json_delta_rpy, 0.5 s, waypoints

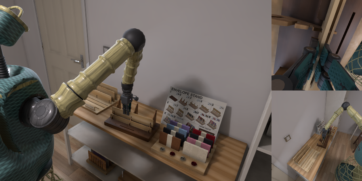R 711 -251 898, -2 0 -100, -100 5 1, 6. Base. Camera -430 -869 1744, 80 39 -45, 45 -89 3

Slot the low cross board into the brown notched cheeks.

{"arm": {"position": {"x": 0.2, "y": 0.6, "z": -5.4}, "rotation": {"roll": 0.0, "pitch": -0.2, "yaw": 0.0}, "grip": 0.00}, "base": {"forward": 0.1, "left": 0.0, "turn_left": 0.0}}
